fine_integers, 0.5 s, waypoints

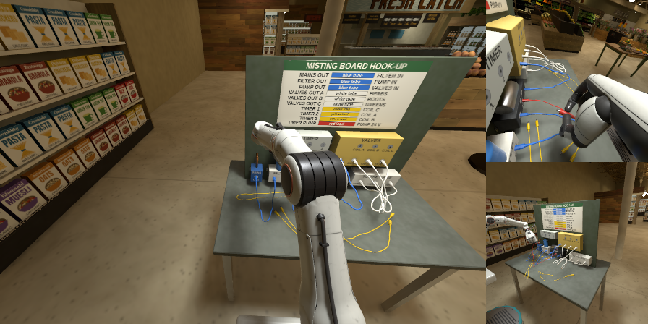R 707 -75 1023, 30 -23 -93, -54 -84 3, 0, tips 23 53 155, 26 78 157, 9 65 88, -14 62 79, -32 60 72. Base. Camera 29 160 1584, 80 3 -59, 4 -100 0
70677,-7500,102309,28390,-8215,5387,0,2258,5257,15511,2593,7788,15749,934,6458,8847,-1449,6191,7918,-3169,6002,7178,0,0,0

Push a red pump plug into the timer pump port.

76823,-2605,108916,30680,-1438,5423,0,2823,7652,14199,3154,5541,14249,929,6432,8797,-1512,6120,7839,-3154,5985,7216,13,74,1
